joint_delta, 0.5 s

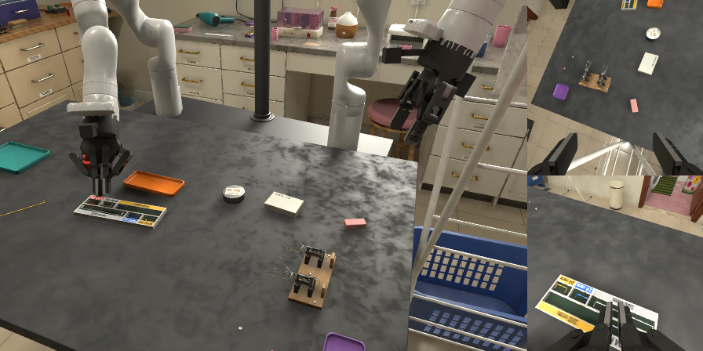R joints 5 42 -27 106 -55 -12 71, 637 -48 67, 56 35 -75, 54 -84 1, 7. L joints -26 15 20 96 -30 72 125, 454 515 242, 30 -27 -92, -91 -37 -19, 85. Camera 1084 545 536, -75 -35 -56, -43 90 1

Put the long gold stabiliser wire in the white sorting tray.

R470481647426631794527502 L501500500500501499499500
